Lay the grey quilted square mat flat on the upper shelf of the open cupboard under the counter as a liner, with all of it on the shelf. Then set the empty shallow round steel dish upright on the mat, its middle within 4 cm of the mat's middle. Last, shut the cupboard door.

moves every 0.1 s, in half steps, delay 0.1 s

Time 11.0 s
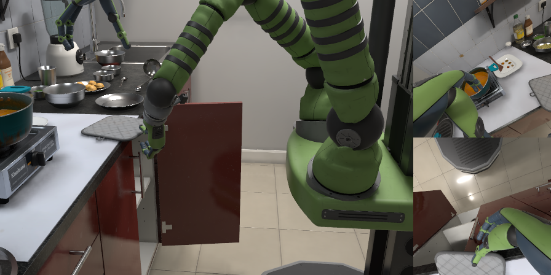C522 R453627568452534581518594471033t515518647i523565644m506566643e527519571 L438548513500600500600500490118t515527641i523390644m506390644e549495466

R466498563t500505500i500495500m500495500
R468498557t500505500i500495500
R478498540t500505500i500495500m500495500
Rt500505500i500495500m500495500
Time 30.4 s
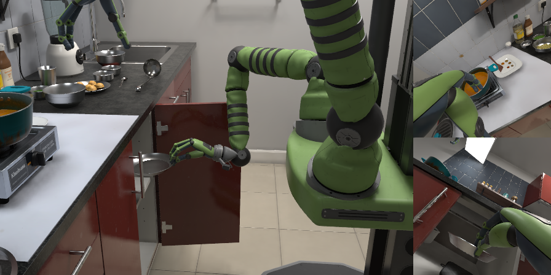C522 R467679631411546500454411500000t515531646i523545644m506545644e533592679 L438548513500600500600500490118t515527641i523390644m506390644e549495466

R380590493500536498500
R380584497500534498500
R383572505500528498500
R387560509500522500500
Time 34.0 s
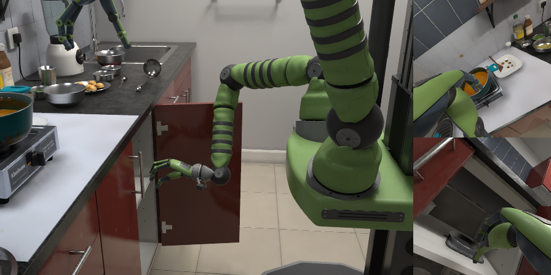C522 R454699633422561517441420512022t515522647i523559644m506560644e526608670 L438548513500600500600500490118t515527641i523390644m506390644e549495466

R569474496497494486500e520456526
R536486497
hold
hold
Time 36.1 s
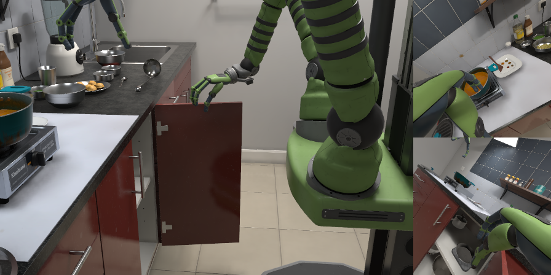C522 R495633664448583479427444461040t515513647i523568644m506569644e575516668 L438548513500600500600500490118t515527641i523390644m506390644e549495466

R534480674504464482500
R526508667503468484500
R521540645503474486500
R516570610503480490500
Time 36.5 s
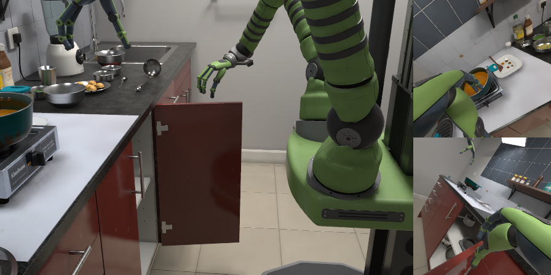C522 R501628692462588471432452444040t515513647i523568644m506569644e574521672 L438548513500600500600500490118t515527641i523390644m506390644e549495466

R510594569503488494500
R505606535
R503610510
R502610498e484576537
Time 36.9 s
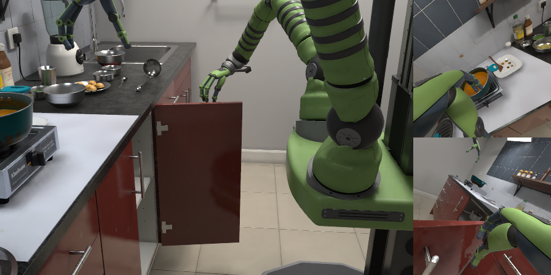C522 R503643704467589469435455439040t515513647i523568644m506569644e568536682 L438548513500600500600500490118t515527641i523390644m506390644e549495466

R503606490502500500500e487572533
R502592478e492558525
R504562456
R506532432500502500500
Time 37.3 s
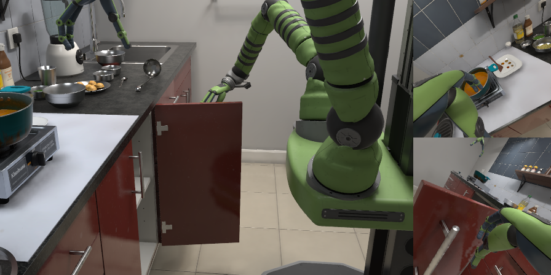C522 R503659702468589469435455439040t515513647i523568644m506569644e565547687 L438548513500600500600500490118t515527641i523390644m506390644e549495466

R508510410500504500500
R508502394500506500500
R501500378500506500500
R492498369500506500500i500502500
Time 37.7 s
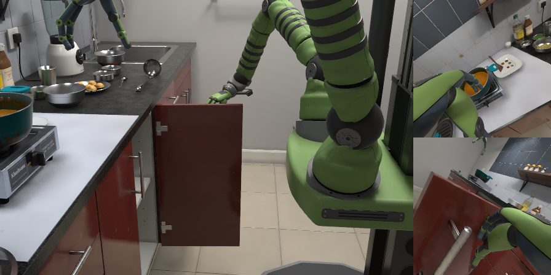C522 R504662689467589470433455440040t515513647i523567644m506569644e566544686 L438548513500600500600500490118t515527641i523390644m506390644e549495466

R481496366500508500500i500501500
R467496364500508500500
R454496367500508500500
R442496372500508500500e477488484
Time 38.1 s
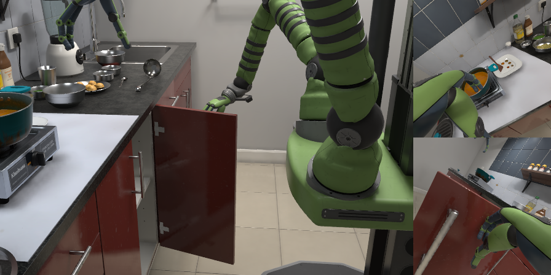C522 R500662669465589472431455443040t515513647i523568644m506569644e565538682 L438548513500600500600500490118t515527641i523390644m506390644e549495466

R429498379500508500500e471496487
R420498390500508500500
R413498401500508500500
R412496415500508500500
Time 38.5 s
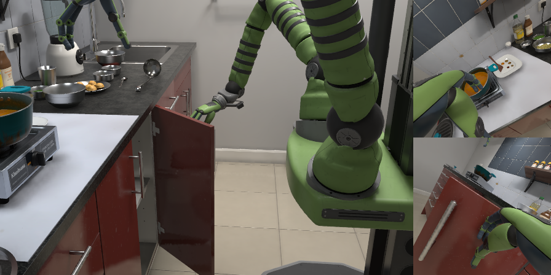C522 R489662651464589473428455446040t515513647i523568644m506568644e561536680 L438548513500600500600500490118t515527641i523390644m506390644e549495466

R410496429500508500500
R413496442
R416498454500506500500
R419496464502506502500
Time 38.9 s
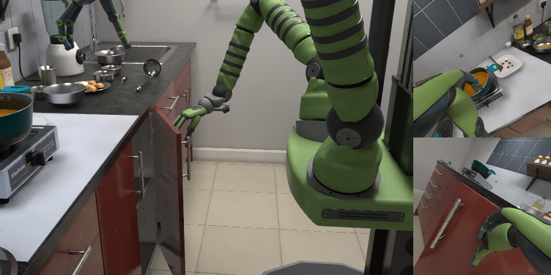C522 R477662641464590474426456449040t515513647i523568644m506568644e553538677 L438548513500600500600500490118t515527641i523390644m506390644e549495466

R424498471502506502500
R432498478502506500500
R437496484500506500500
R443498489
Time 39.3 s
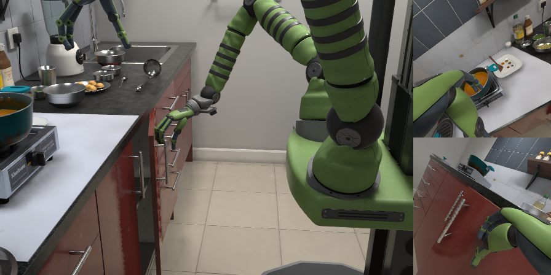C522 R463662635463590476425456451040t515513647i523568644m506568644e547541675 L438548513500600500600500490118t515527641i523390644m506390644e549495466

R445496491500504502500
R452498494
R469498493
R484498497500502500500
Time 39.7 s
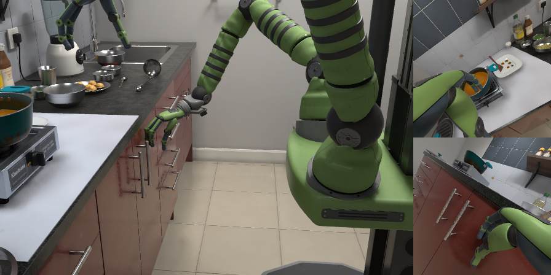C522 R455662634462590476424455453040t515513647i523568644m506568644e542543674 L438548513500600500600500490118t515527641i523390644m506390644e549494466

hold
hold
hold
R526492506m500502500
R551488513
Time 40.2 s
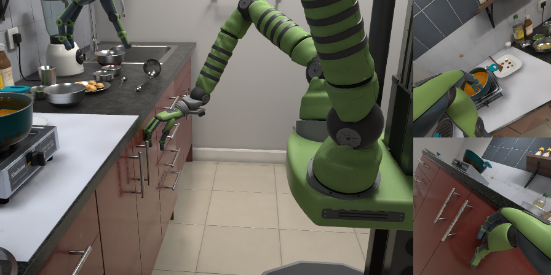C522 R453662634461589477424455453040t515513647i523568644m506567644e541544673 L438548513500600500600500490118t515527641i523390644m506390644e549495466

R577484519
R580482522
R561486516
hold
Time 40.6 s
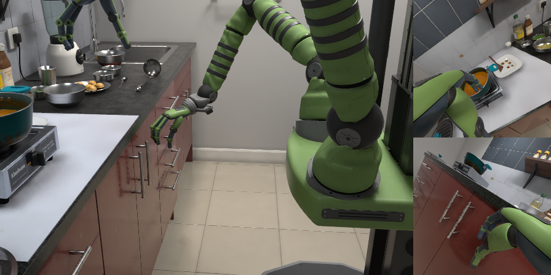C522 R462660637462589477424455454041t515513647i523569644m506569644e547540674 L438548513500600500600500490118t515527641i523390644m506390644e549495466

R516496501
hold
hold
hold
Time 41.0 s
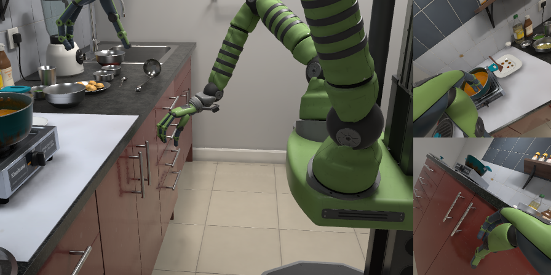C522 R466660638462590477424455454041t515513647i523569644m506569644e549538675 L438548513500600500600500490118t515527641i523390644m506390644e549495466

hold
hold
hold
hold
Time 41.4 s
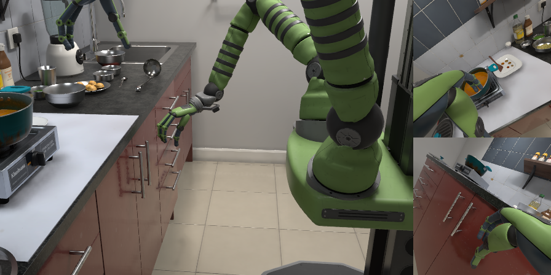C522 R466660638462590477423455454041t515513647i523569644m506569644e549538675 L438548513500600500600500490118t515527641i523390644m506390644e549495466

hold
hold
hold
hold
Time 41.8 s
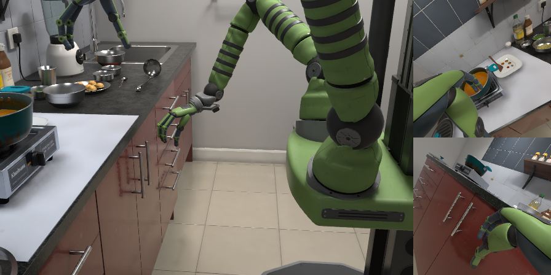C522 R466660638462590477423455454041t515513647i523569644m506569644e549538675 L438548513500600500600500490118t515527641i523390644m506390644e549495466

done
